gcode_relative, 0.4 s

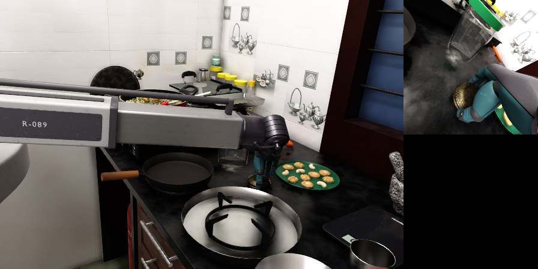R 776 276 846, 0 1 -100, 16 99 1, 63, tips 15 6 123, 21 84 123, 4 85 123, -13 78 119, -27 78 107. Base. Camera 575 -608 1319, 2 94 -35, 100 0 5

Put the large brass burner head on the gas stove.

G91 G1 X0.6 Y1.6 Z18.2 A-1.0 B0.2 C-0.5 S48.2
M100 (thumb) -1.4 -6.0 2.8
M100 (index) 0.4 2.8 1.1
M100 (middle) 0.4 0.1 -0.4
M100 (ring) -0.1 -1.7 -0.9
